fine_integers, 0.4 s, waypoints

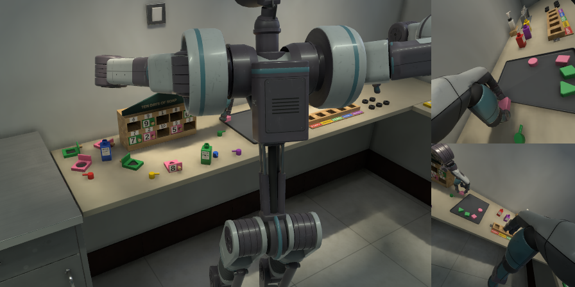R 386 -513 325, -1 0 -100, 97 23 -1, 119, tips 21 -14 152, 30 130 154, 6 130 155. L 680 -23 75, 1 0 -100, -87 50 -1, 15, tips 21 -33 153, 23 -83 155, 9 -55 79. Camera -1004 349 897, 85 -16 -49, -18 -98 2
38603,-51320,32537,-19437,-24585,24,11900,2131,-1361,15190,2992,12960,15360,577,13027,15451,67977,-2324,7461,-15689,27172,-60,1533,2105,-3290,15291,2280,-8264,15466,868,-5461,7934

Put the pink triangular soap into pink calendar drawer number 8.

38591,-51295,32586,-19447,-24588,51,11900,2125,-1353,15192,2996,12954,15362,572,13023,15453,59649,5517,7561,-14510,27896,38,45,2311,-5007,14820,2545,-6616,15007,869,-5510,7906
